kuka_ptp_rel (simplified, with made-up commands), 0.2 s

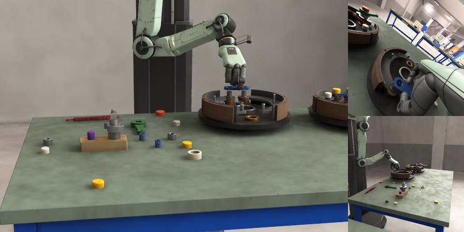R joints -70 -13 127 -32 -90 51, 297 305 920, 3 1 -100, 98 21 3, 16, tips 23 32 129, 23 80 131, 8 54 76, -13 52 67. Torso joints 734. Base. Camera 2291 193 1349, -96 -6 -26, -6 100 0

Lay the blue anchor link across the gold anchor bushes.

PTP_REL {A1 1.04, A2 0.60, A3 -0.33, A4 1.55, A5 -0.66, A6 -0.87}
GRIP(0.9)
